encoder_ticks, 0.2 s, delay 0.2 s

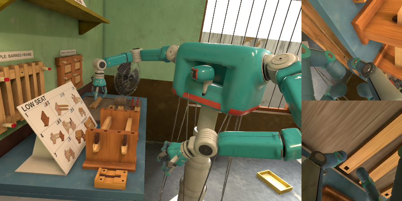R joints 18 83 -30 85 -94 77 43, 376 -593 139, 0 1 -100, -77 64 1, 24, tips 0 -19 124, 93 0 111, 0 19 123, -92 0 112. L joints 47 46 -75 100 -106 27 26, 432 69 79, 20 -71 -68, 81 -27 52, 6, tips 0 0 123, 19 0 91, 0 -19 91, -19 0 91. Torso joints 592. Base. Camera 866 456 505, -64 -70 -31, -76 65 10
2252,2990,1709,3018,974,2922,2543,24,0,-19,124,93,0,111,0,19,123,-92,0,112,2586,2569,1199,3183,840,2357,2346,6,0,0,123,19,0,91,0,-19,91,-19,0,91,592,0,0,2048

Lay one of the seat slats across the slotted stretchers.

2254,2941,1692,2798,982,2885,2346,25,0,-19,124,96,0,108,0,19,123,-96,0,108,2586,2569,1199,3182,841,2357,2345,6,0,0,123,19,0,92,0,-20,91,-19,0,92,592,0,0,2048
